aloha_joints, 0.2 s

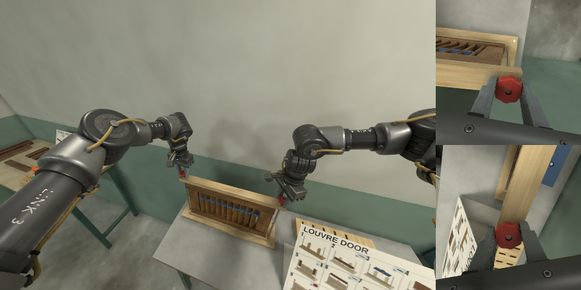R joints 106 44 -115 117 -72 4 65, 465 -308 322, 0 0 -100, 99 11 0, 33. L joints 102 -4 -132 51 -62 36 -63, 660 103 323, -1 0 -100, 53 85 0, 34. Torso joints 941. Base. Camera 138 -10 836, 82 -9 -56, -11 -99 0
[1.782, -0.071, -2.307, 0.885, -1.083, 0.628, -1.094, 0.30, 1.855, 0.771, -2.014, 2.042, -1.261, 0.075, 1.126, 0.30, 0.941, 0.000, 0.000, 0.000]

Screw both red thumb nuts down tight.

[1.787, -0.072, -2.319, 0.893, -1.070, 0.635, -1.354, 0.00, 1.849, 0.771, -2.001, 2.036, -1.275, 0.075, 1.393, 0.00, 0.941, 0.000, 0.000, 0.000]
